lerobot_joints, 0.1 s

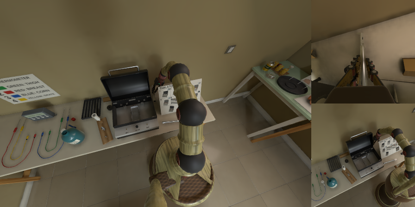R joints 12 42 36 56 29 48 -20, 743 -44 49, 7 35 -93, -19 -91 -36, 17. Torso joints 335. Base. Camera 49 168 953, 50 -17 -85, -31 -95 0
{"j1.pos": 11.6, "j2.pos": 42.2, "j3.pos": 36.4, "j4.pos": 56.3, "j5.pos": 28.7, "j6.pos": 48.4, "j7.pos": -19.8, "grip.pos": 13, "t1.pos": 335.4, "forward.pos": 0.0, "left.pos": 0.0, "turn_left.pos": 0.0}

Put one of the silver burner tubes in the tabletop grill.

{"j1.pos": 11.6, "j2.pos": 38.1, "j3.pos": 35.2, "j4.pos": 58.4, "j5.pos": 27.4, "j6.pos": 51.5, "j7.pos": -17.8, "grip.pos": 0, "t1.pos": 335.5, "forward.pos": -0.1, "left.pos": 0.0, "turn_left.pos": 0.0}
